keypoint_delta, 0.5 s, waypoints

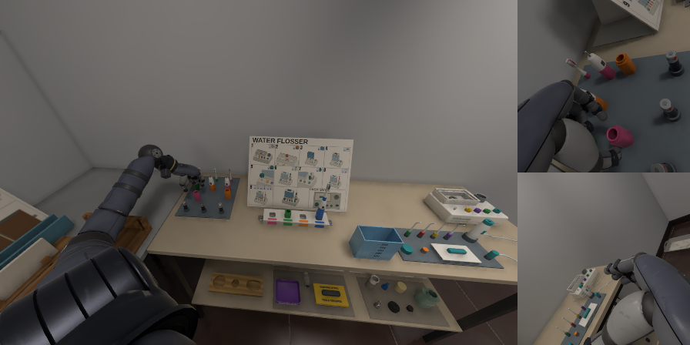R 550 277 -127, -14 21 97, 99 -3 15, 96, tips 15 -12 123, 21 106 124, 4 106 125, -13 107 122, -28 104 102. L -276 495 564, -1 100 0, -82 0 -58, 24, tips 15 -20 124, 16 -74 125, 6 -44 74, -10 -40 66, -22 -39 60. Base. Head 36 36. Camera 566, 0 59 81, 100 0 0

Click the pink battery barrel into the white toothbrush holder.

R500500500 L499521501503501499503501499t500500500i500500500m500500500r500500500l501500500 B500500500 E500500
